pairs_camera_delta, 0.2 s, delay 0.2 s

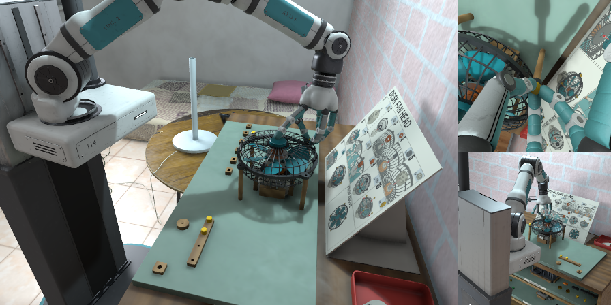R 227 -38 887, -13 93 35, 72 33 -61, 7, tips 0 -9 144, 111 -36 130, 7 10 145, -8 10 145, -112 -36 129. Base. Camera 567, 0 -85 -52

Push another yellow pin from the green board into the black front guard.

position x=+0 y=-2 z=-1 rotation rx=+0.3 ry=+0.2 rz=-0.2 grip=+25 thumb thumb_x=+0 thumb_y=+34 thumb_z=-33 index index_x=+0 index_y=+0 index_z=+0 middle middle_x=-21 middle_y=-29 middle_z=-31 ring ring_x=+22 ring_y=-29 ring_z=-32 little little_x=+1 little_y=-1 little_z=+1 | base forward=+0 left=+0 turn_left=+0.0
